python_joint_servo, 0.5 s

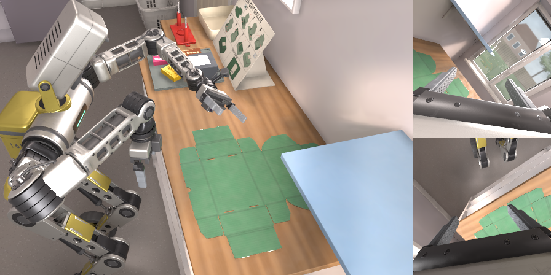R joints 140 45 -108 107 -52 98 -121, 360 -183 1043, 0 0 -100, 0 100 0, 110. L joints 100 45 -97 101 -5 -3 -40, 579 31 1066, 61 -79 -1, -62 -49 61, 110. Torso joints 280. Base. Camera 567 -842 1817, -5 71 -70, 100 9 2
right.servo_j([2.438, 0.780, -1.893, 1.866, -0.911, 1.705, -2.112])
right.gripper.move(0.110)
left.servo_j([1.747, 0.791, -1.692, 1.757, -0.085, -0.045, -0.701])
left.gripper.move(0.110)
torso.move(0.280)
base.move(0.000, 0.000, 0.000)

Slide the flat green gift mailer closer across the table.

left.servo_j([1.743, 0.771, -1.691, 1.641, -0.812, 0.435, -0.546])
